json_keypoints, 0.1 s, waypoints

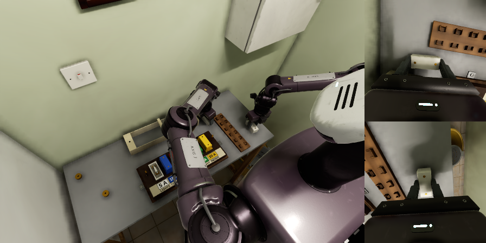R 374 -332 882, 0 0 -100, -16 -99 0, 31. L 538 -146 879, 2 -24 -97, -100 -10 0, 71. Base. Camera 83 298 1734, 48 -30 -82, -51 -86 2
{"right": {"points": [373.7, -332.8, 1002.4, 377.8, -307.1, 882.5, 369.4, -357.7, 882.3]}, "left": {"points": [534.8, -117.1, 995.9, 492.3, -150.0, 879.3, 583.2, -141.1, 879.5]}, "base": [0.0, 0.0, 0.000]}

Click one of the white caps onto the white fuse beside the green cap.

{"right": {"points": [373.2, -331.4, 1015.2, 376.7, -310.9, 895.3, 370.0, -351.7, 895.2]}, "left": {"points": [534.4, -116.7, 1007.3, 497.0, -149.2, 890.7, 577.9, -141.2, 890.9]}, "base": [-0.4, -0.7, 0.000]}
